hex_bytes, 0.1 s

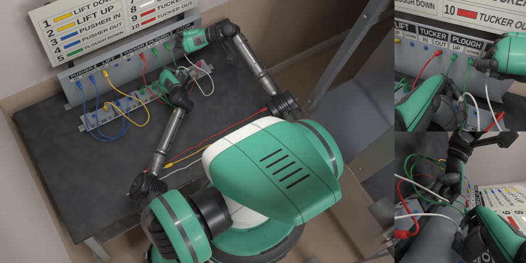R 22 1351 941, -51 72 47, -78 -17 -60, 1, tips 22 34 107, 19 56 108, 7 45 62, -10 43 56, -22 42 51. L 17 1417 864, 35 67 66, 87 4 -50, 2, tips 18 -34 107, 18 -57 109, 6 -45 63, -10 -44 55, -22 -42 50. Base. Camera 1492, 6 91 40, 100 -7 0

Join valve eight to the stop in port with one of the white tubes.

80880E80D78F80C77DFFF8008008008008008008008008008008008008008008007E87F7809800800800FF8800800800800800800800800800800800800800800800800800800
